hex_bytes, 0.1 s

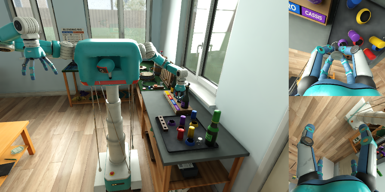R -511 245 744, 0 100 0, 99 0 14, 126, tips 0 -73 123, 72 0 123, 0 72 123, -72 0 123. L 295 579 1156, 0 100 1, 95 1 -30, 16, tips 0 15 122, 13 0 121, 0 -15 122, -14 0 121. Base. Camera 793, 1 44 90, 100 -2 0

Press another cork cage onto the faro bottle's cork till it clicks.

80080080080080080000080080080080080080080080080080080080090A7FE75E800800800E0D800800800800800800800800800800800800800800800
